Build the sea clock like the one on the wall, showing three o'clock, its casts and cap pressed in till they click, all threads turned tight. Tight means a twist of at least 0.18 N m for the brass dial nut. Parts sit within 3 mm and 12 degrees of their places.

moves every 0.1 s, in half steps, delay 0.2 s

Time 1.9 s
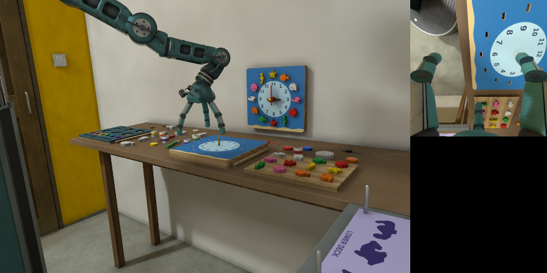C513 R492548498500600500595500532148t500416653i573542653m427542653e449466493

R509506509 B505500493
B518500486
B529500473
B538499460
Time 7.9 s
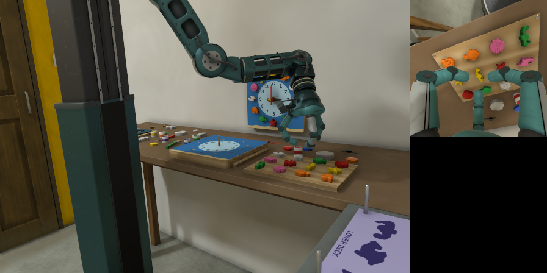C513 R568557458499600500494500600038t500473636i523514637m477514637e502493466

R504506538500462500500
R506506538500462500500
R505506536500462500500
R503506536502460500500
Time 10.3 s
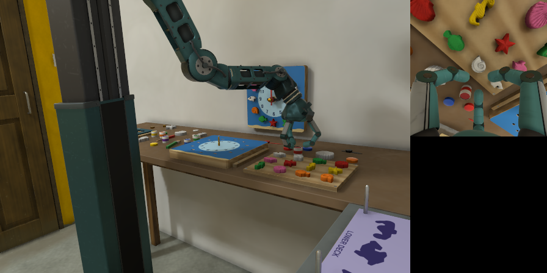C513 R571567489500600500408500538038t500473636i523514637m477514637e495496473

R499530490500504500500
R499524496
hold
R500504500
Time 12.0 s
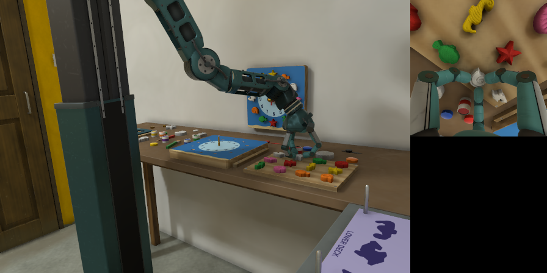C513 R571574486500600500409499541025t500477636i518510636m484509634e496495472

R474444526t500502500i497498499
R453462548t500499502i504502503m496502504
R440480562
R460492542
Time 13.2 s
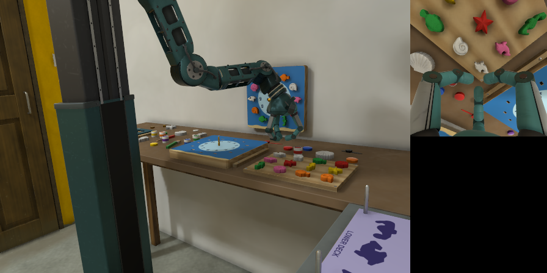C513 R561562497500600500409500541021t500481636i516509636m484509637e487499473

R553524448500498498500
R540526460500498498500
R517526481
R505518495
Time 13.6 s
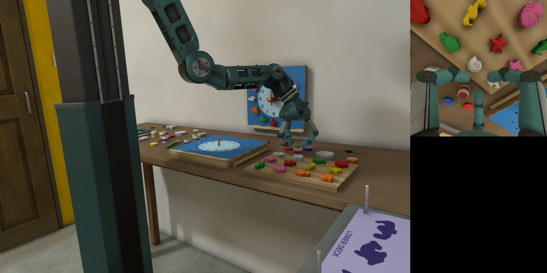C513 R570566488500600500408500540036t500473636i523513636m477513637e492497472

R500510498
hold
hold
hold
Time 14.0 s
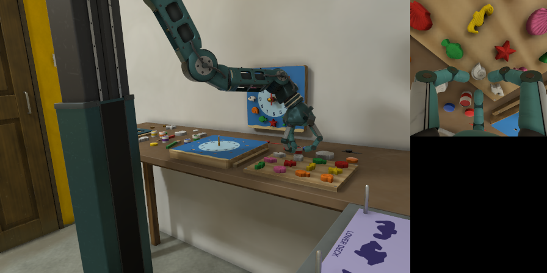C513 R572569486500600500408500540038t500473636i523513636m476514637e495496472

R500512498500504500500
R497522496500506500500
R498526498
R500522498
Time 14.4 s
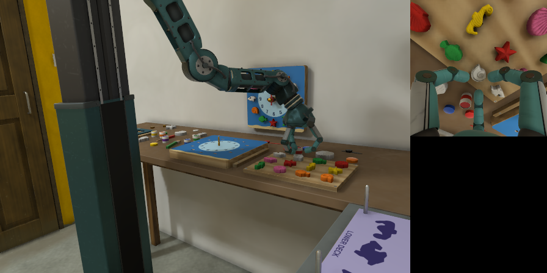C513 R571571486500600500409500541038t500473636i523513636m476514637e495496472

R500514500
hold
hold
Rt500504500i498499500m503498499
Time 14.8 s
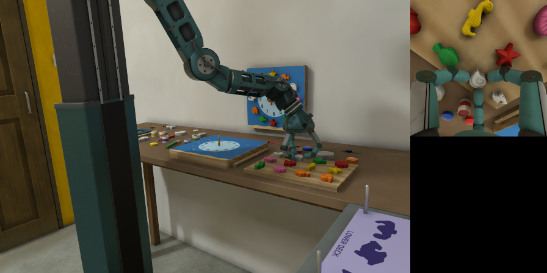C513 R571575486500600500409500542038t500473636i523513636m476514637e496495472

Rt500506500i496498500m505497499
Rm504497500
Rt500504500i496498500m504498500
Rt500498500i496498500m504498500
Rt500499499i499499499m501499499
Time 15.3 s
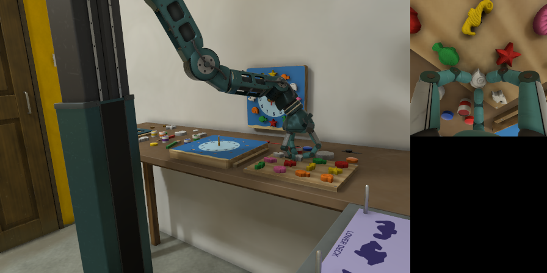C513 R571575486500600500409500542030t500477636i521512636m480512636e496495472

Rt500501498i497498498m503498498
hold
R500498500t500504499i497498498m503498498
R502486500i496498498m504498498
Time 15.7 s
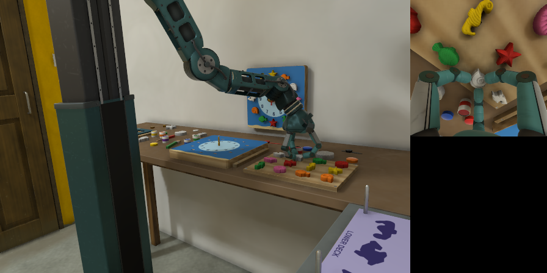C513 R571575486500600500409500542026t500477636i518510636m482510636e496495472

R500472500t500505499i495497498m505497498
R493450505t500505497i494497497m506497497
R482438517t500506497
R463450538i493496495m507496495
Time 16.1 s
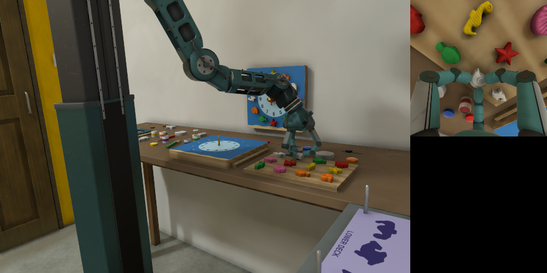C513 R571572486500600500409500542026t500477636i518510636m483510636e495496472

R444472559t500507496i492496495m508495495
R430490571i492495495
R425496578500498502500t500508495i491495494m509495494
R425500578t500509495i490495494m510494494
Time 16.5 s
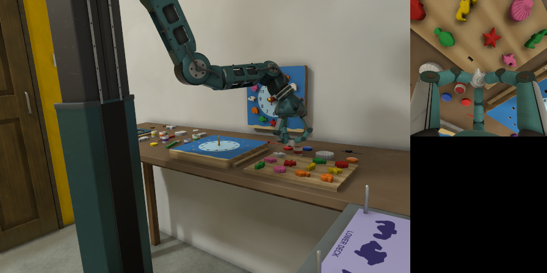C513 R564562493501600500409500542025t500477637i518510636m483510636e488498472

R425502578500498500500t500507496i492495495m508495495
R426500576500498500500i493496496m507496496
R426502576t500506496
R437506564500498502500t500507496
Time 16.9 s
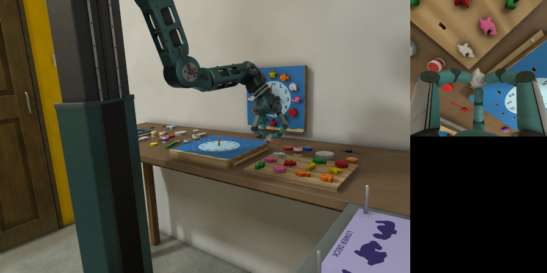C513 R549562509501600500409501541025t500477637i518510636m483510636e481500475

R451514550t500506496
R472522530
R488526514
R497520505
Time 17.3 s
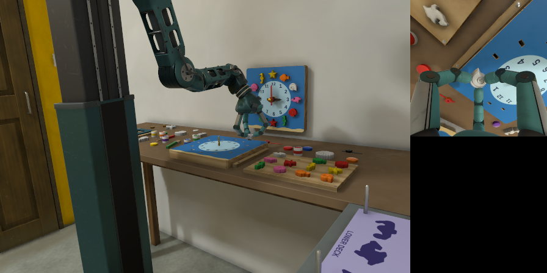C513 R535563522501600499408501540025t500477637i518510636m483510636e477500479

R500510500
R500502500
hold
hold
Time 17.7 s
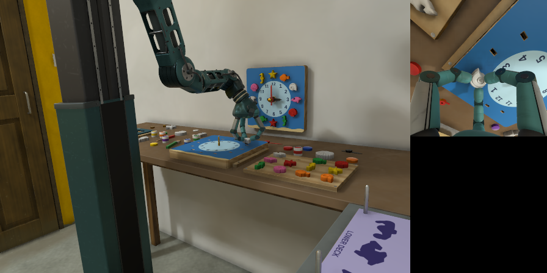C513 R534567524500600500408500540025t500477637i518510636m483510636e478500480

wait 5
R502502500500502500500
R502502500500504500500
R502504500500504500500
R502508500
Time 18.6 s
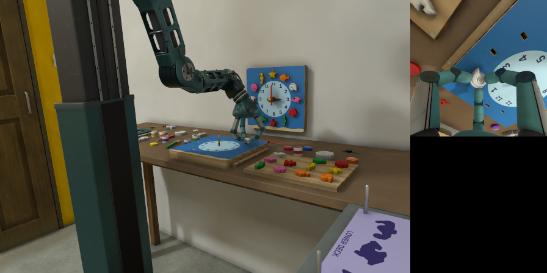C513 R534567524500600500408500540025t500477637i518510636m483510636e478500480

R500510500
R500510500
hold
hold
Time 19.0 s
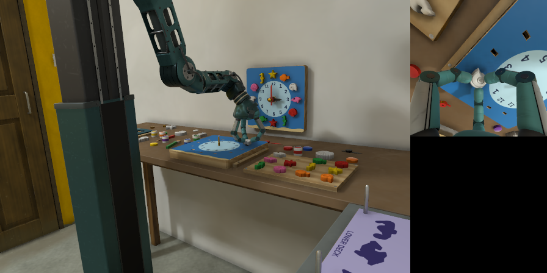C513 R534569524500600500409500542025t500477637i518510636m483510636e478499481

hold
R500512500t500508495i492496495m508496495
R500522498t500512492i486493491m513493491
R498528498t500514491i484491489m516491489
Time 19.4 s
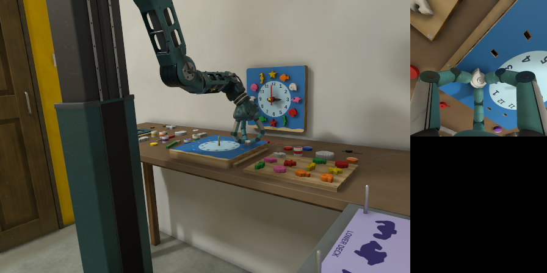C513 R534569524500600500409500542025t500477637i518510636m483510636e478499481

R498534498t500517489i479489485m521489485
R498526498t500520488i476486481m524486480
R498512498t500522486i474485478m526485477
R500504498t500522485i474485477
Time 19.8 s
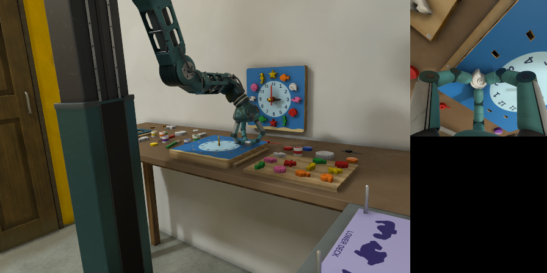C513 R534571524501600500409501542026t500477635i518510634m482510635e479499481

R500498498m526485476
R500494498
R500494500
R500494500t500519487i477487480m523487480
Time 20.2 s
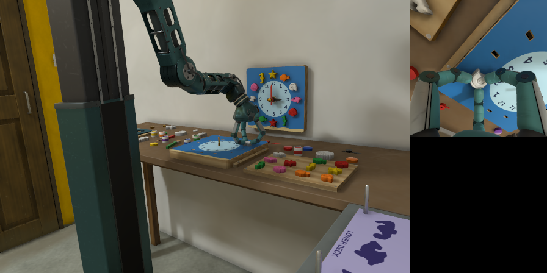C513 R534571524500600500409500542026t500478636i518510635m483510636e478499481

hold
Rt500517488i479488482m521488482
Rt500516489i481489484m519489484
Rt500512493i485491489m515491489
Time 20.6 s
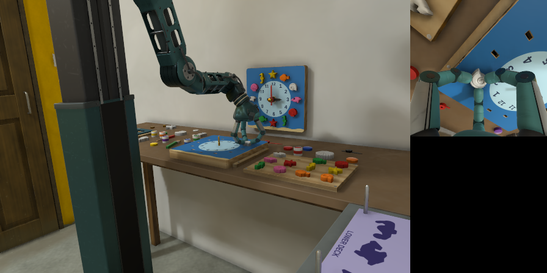C513 R534570524500600500409500542025t500478636i518510636m483510636e478499481

R500500500t500504498i494497497m505497497
Rt500499500i501500500m499500500
R500492500t500498500
R500484498t500499500
R502478490t500499500i501501500m498501500
R509478476t500495500i506503500m494504500
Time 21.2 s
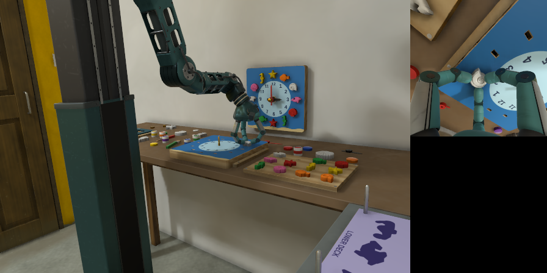C513 R534570524500600500409500542026t500477637i518510636m483510636e478499481

R521484448500498500500t500494500i506504500m493504500
R531492421500496500500
R538498401500494500500t500498500
R541500395500494500500
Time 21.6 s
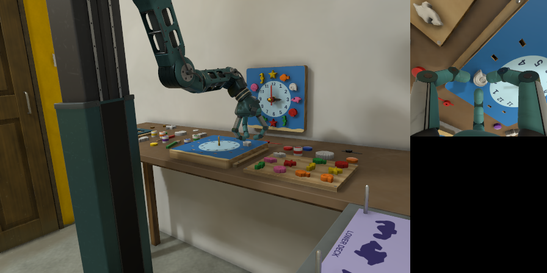C513 R536565519500600500409500541036t500473637i522513636m478513636e477500477

R541500395500494500500
R541500395
R543500396500496498500
R543500396500494498500t500501500
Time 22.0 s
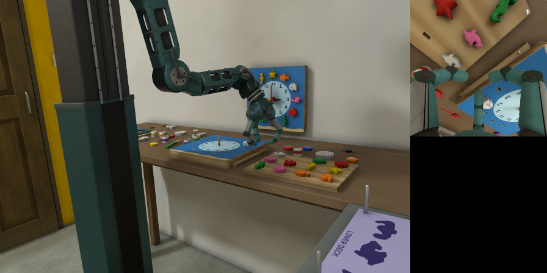C513 R545565498499600500407499537041t500471637i525514636m475514636e474502468

R541500397498494498500
R541500395498494500500
R541500395
R541500399500496498500
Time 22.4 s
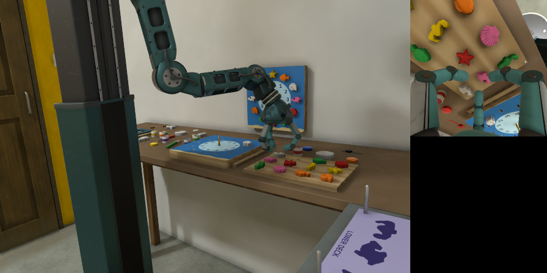C513 R553565477500600501406500534041t500471637i525514636m475514636e474503463

R537504410500494498500
R529508427
R517516453498498500500
R509520478
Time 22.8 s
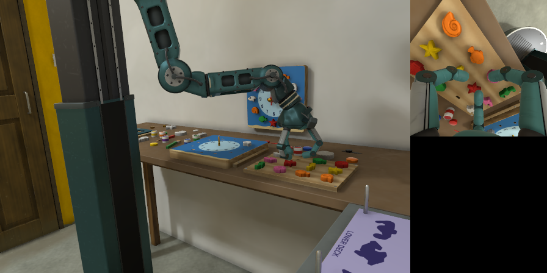C513 R562565456500600501405500531041t500471637i525514636m475514636e479502460

R503516493
R500508498
R500502500
hold
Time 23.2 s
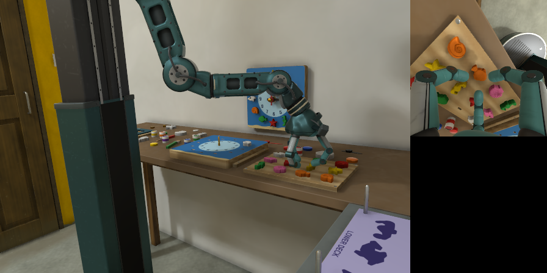C513 R564569449499600500405499530041t500471637i525514636m475514636e483501458

hold
R500512500
R500522500
R500526500500498500500
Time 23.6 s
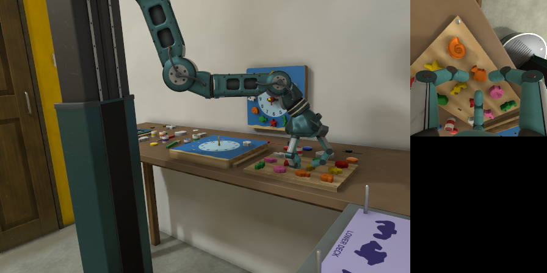C513 R564569449500600500405500530041t500471637i525514636m475514636e482501458

R500524500
R500516498
hold
hold
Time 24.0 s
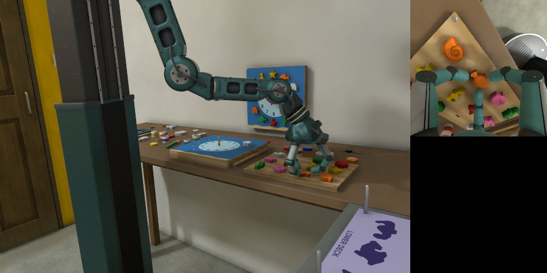C513 R564575449500600500404500529041t500471637i525514636m475514636e484501458

Rt500503500i498499500m502499500
Rt500505500i496498500m504498500
hold
Rt500504500i496498500m504498500
Rt500503500i496498500m504498500
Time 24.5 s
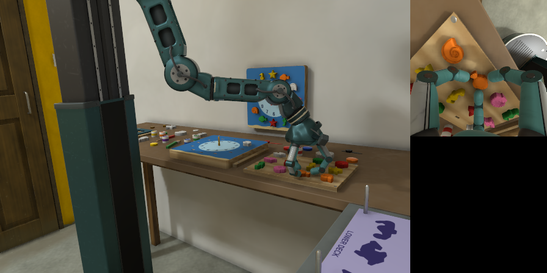C513 R564575449500600500404500529037t500474637i523513636m476514636e484501458

Rt500499499i499499499m501499499
Rt500501498i497498498m504498498
Ri496498497m505497497
R500498500t500504498i494496497m506496497
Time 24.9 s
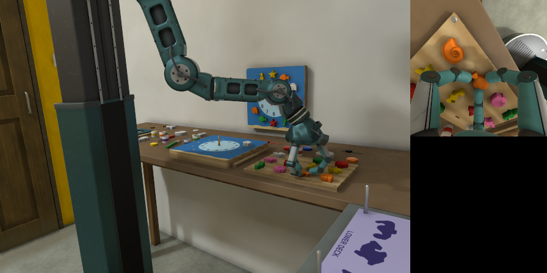C513 R564575449500600500404500529030t500477637i520512637m479512637e484501458

R500484500t500505498i493496496m507496496
R498468502i492496496m508496496
R496448513
R490438530
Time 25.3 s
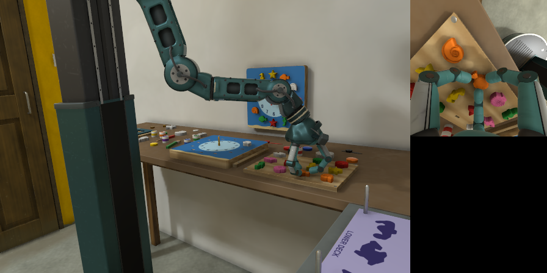C513 R564574449500600500404500529030t500477636i520512636m480512636e483501458

R481450560t500505497i492495495m508495495
R469474588t500506497i491495494m509495494
R465492604t500507496i490494493m511494493
R463500607i489494493
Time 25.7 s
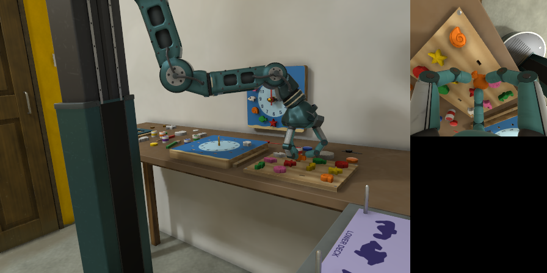C513 R562563455500600500404500529030t500477636i520512636m480512637e479502460

R464500609t500506496i491495494m509495494
R462500609t500505497i492496495m508496495
R463500607i492495495m508495495
R463500607
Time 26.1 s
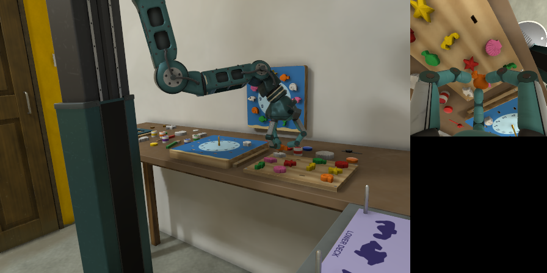C513 R554562477500600500404500529030t500477636i520512636m480512637e474502463

R464500609
R462500609500502500500
R462500609
R461500607
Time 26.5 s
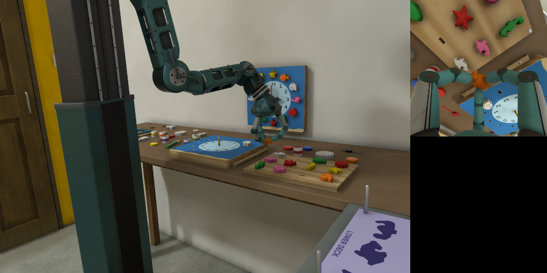C513 R547562500500600500404500529030t500477636i520512636m480512637e475502468

R463500607502500502500
R465500604
R471506587
R478512566m508496495
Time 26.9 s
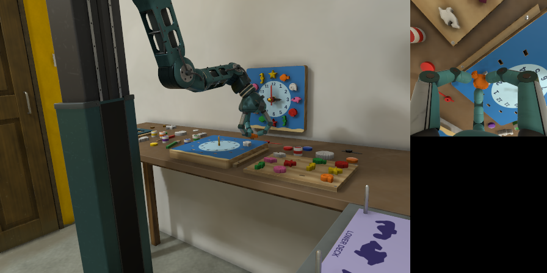C513 R539562522501600499405501530030t500477636i520512636m480512637e478500478

R486520539
R493526519
R499520506
R500510502
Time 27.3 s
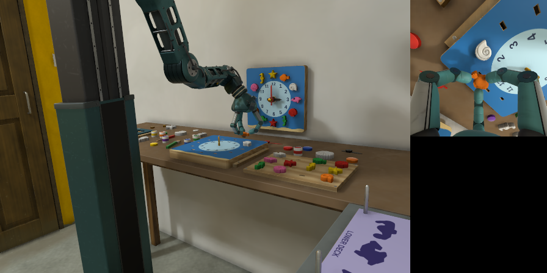C513 R534564537500600500405500530030t500477636i520512636m480512637e481497488

hold
hold
hold
R502500498500504500500
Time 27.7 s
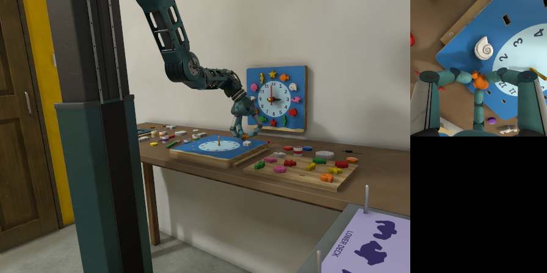C513 R533567538500600500405500530030t500477636i520512636m480512637e481496489

R504502497500506500500
R502506498
R500508500
R500510500
R500508500
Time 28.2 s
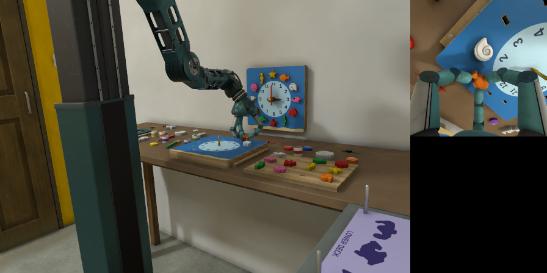C513 R534568537500600500405500533030t500477636i520512636m480512637e481496489

R500506500
Rm508496495
Rm508496495
Rm508496495
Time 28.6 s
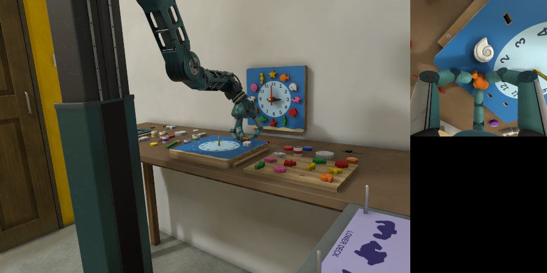C513 R534569537500600500405500533030t500477636i520512636m480512636e482496490

R500500500t500506497i490495494m510495494
R500510500t500511494i484491489m517491489
R500520500t500515491i479489484m521489484
R500528498m521489484
R500534498t500517489i476487482m523487481
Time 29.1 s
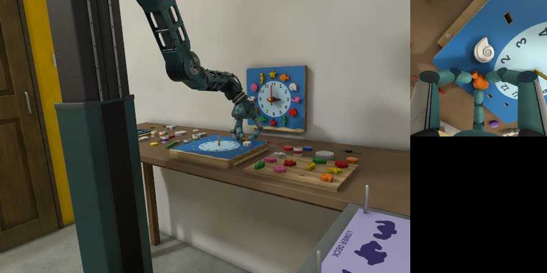C513 R534570537500600500405500532030t500477636i520512636m480512636e482495490

R500524498t500519488i474485480m525485479
R500512498t500521486i472484477m527484476
R500504498
R500498498
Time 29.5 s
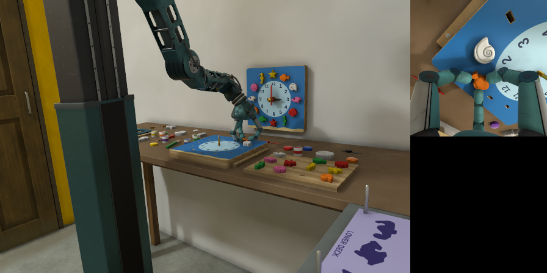C513 R534571538501600501405501532030t500477635i521512635m480512636e483495491

R500494498
R500494498
R500494498t500518487i475486479m524486479
Rt500519486i474485478m525486478
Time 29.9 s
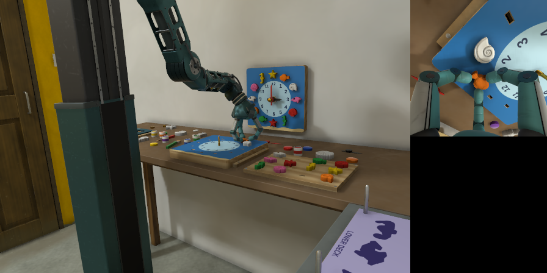C513 R534570537500600500405500532030t500477636i520512636m480512636e482496490

Rt500517488i476486480m524486480
Ri477487481m523487481
Rt500513492i482490487m518490487
R500498500t500504497i493496496m507496496
R500500500t500499500i500500501m499500500
R500492500t500498500i501501500
R500482498t500501500i498499500m501499499
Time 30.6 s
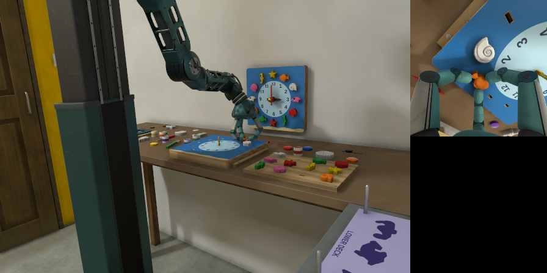C513 R534570537500600500405500533030t500477636i520512636m480511637e482496490

R504478489
R513478476500502500500
R528484447500508500500
R543492421500512500500
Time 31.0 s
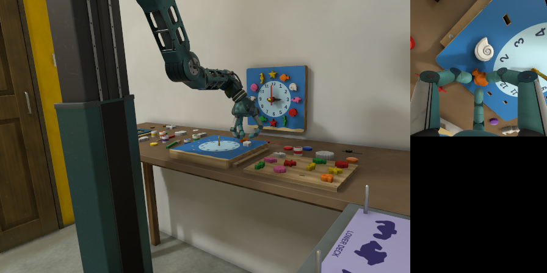C513 R534567537500600500405500532028t500477636i520511637m481511636e481496489

R552498403500514500500
R556500401500514500500
R558500400498512500500
R558500400498512500500
